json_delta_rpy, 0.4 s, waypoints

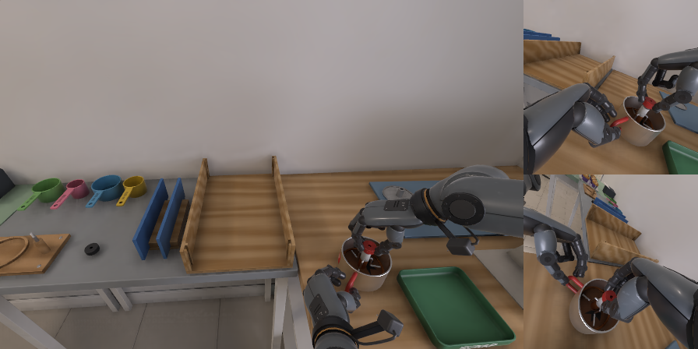R 488 -187 91, 2 0 -100, 46 89 0, 17, tips 17 30 123, 25 62 124, 6 64 124, -13 41 58. L 420 -133 47, 54 -61 -57, -75 -67 0, 18, tips 17 -29 123, 25 -64 125, 6 -64 124, -13 -40 66. Base. Camera 137 9 519, 81 8 -59, 10 -99 0

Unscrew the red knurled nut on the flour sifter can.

{"right": {"position": {"x": 0.3, "y": -1.9, "z": -0.1}, "rotation": {"roll": -0.5, "pitch": 0.5, "yaw": 22.5}, "grip": 0.02, "thumb": {"thumb_x": 5.0, "thumb_y": 37.9, "thumb_z": -18.2}, "index": {"index_x": -2.0, "index_y": -18.3, "index_z": -7.3}, "middle": {"middle_x": 0.0, "middle_y": -19.2, "middle_z": -9.1}, "ring": {"ring_x": -0.1, "ring_y": 1.5, "ring_z": -1.3}}, "left": {"position": {"x": 0.1, "y": 0.1, "z": 0.0}, "thumb": {"thumb_x": -0.1, "thumb_y": 0.4, "thumb_z": -0.1}, "index": {"index_x": -0.2, "index_y": 0.2, "index_z": -0.1}, "middle": {"middle_x": 0.0, "middle_y": -0.2, "middle_z": 0.1}, "ring": {"ring_x": -0.1, "ring_y": 0.0, "ring_z": 0.4}}}
